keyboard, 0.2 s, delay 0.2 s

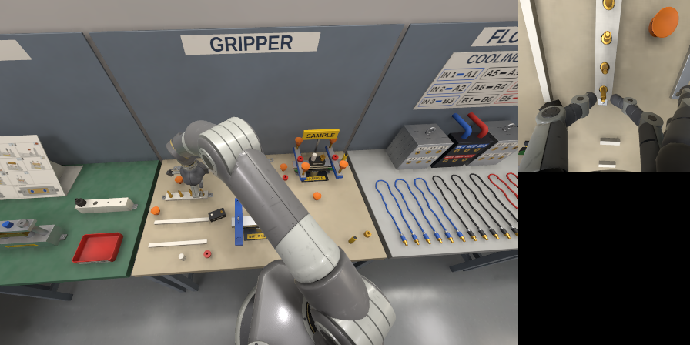R -272 814 508, 0 100 0, -7 0 100, 23, tips 0 -25 176, 30 124 157, 0 22 178, -30 124 157. Base. Camera 1725, 0 80 59, 100 0 0

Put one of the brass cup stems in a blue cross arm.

> f4 z2
